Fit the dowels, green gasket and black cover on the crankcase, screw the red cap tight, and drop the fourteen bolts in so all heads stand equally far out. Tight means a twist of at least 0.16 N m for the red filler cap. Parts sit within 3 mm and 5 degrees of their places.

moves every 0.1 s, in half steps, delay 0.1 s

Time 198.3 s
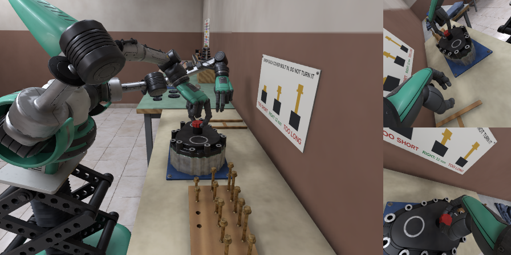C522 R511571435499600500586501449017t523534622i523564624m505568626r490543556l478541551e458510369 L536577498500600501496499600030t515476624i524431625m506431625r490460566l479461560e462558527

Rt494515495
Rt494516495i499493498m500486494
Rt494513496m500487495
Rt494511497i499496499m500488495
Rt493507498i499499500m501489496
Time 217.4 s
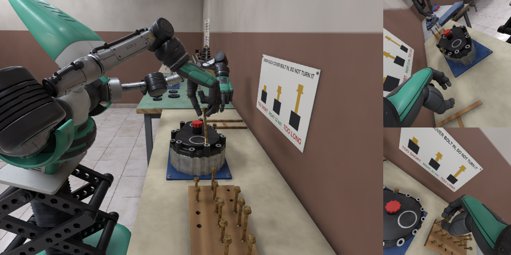C522 R511548404505600499600495504007t515536625i524558625m506558625r490540566l479539559e445524329 L536577497500600501496499600030t515476624i524431625m506431625r490460566l479461560e462558527

R435490592t500501500
R437490590e528472550
R438490592e530472557
R441496589t500501499e525470560
R445506584e516468558
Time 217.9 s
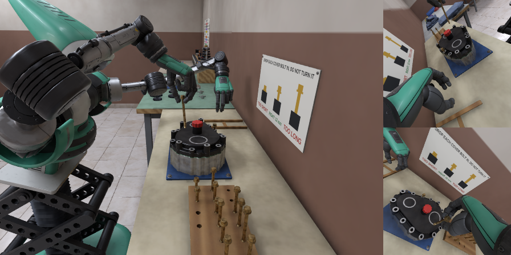C522 R495547427505600499600495504007t515536625i524558625m506558625r490540566l479539559e451516343 L536577497500600501496499600030t515476624i524431625m506431625r490460566l479461560e462558527

R458518562t500501499
R479532532
R493534505
R500520497t500504499i500498499m500498499r500500499l500500499
Rt501509497i499496498m500496498r500500497l501500497
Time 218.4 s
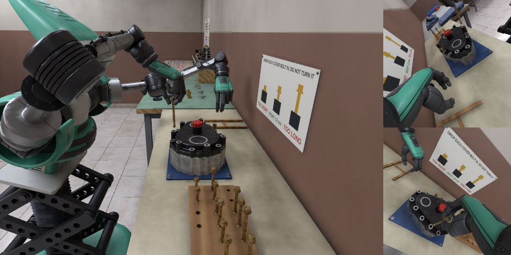C522 R489553434505600499600495504006t515537624i524557625m506557625r490540566l478539559e453515348 L536577497500600501496499600030t515476624i524431625m506431625r490460566l479461560e462558527

Rt501510497i499495498m500495498
Rr500500497l501501497
Rt500505498r500500497l501500498
Rr500500497l500500498
Rr500500497l500500498
Rr500500497l500500498
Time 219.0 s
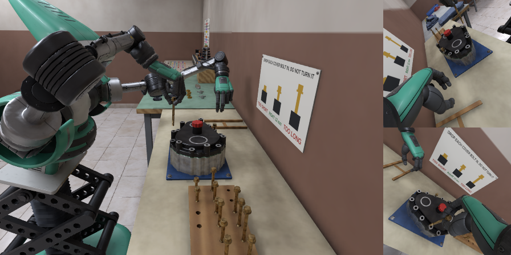C522 R489553435505600499600495504000t516541622i523555624m506556624r490540561l479539555e453515348 L536577497500600501496499600030t515476624i524431625m506431625r490460566l479461560e462558527

R498500499
R501508490r500501498l500501498
R504514483
R504510485
R501504493r499501499l500501499
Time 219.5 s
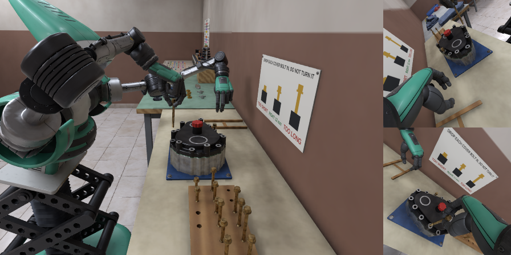C522 R490554432505600500600495504000t516541622i523555624m506556624r490541558l479540552e453516346 L536577498500600501496499600030t515476624i524431625m506431625r490460566l479461560e462558527

hold
hold
R500498500t499505499i500498500r500502499
hold
hold
